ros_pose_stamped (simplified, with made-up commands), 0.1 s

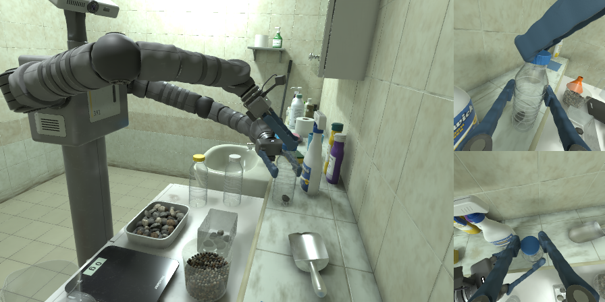R 757 -78 202, 72 -1 -69, -2 -100 0, 41. L 754 -77 108, 42 -88 -22, -90 -43 0, 61. Camera 724 -891 430, -18 93 -32, 98 21 6
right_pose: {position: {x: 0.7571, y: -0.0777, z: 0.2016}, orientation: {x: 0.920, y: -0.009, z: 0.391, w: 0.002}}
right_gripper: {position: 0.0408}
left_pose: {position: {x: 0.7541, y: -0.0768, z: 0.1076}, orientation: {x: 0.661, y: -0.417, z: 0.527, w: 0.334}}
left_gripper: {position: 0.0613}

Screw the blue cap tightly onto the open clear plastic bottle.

right_pose: {position: {x: 0.7568, y: -0.0797, z: 0.2006}, orientation: {x: 0.915, y: -0.087, z: 0.391, w: 0.040}}
right_gripper: {position: 0.0318}
left_pose: {position: {x: 0.7545, y: -0.0766, z: 0.1075}, orientation: {x: 0.663, y: -0.414, z: 0.529, w: 0.331}}
left_gripper: {position: 0.0574}
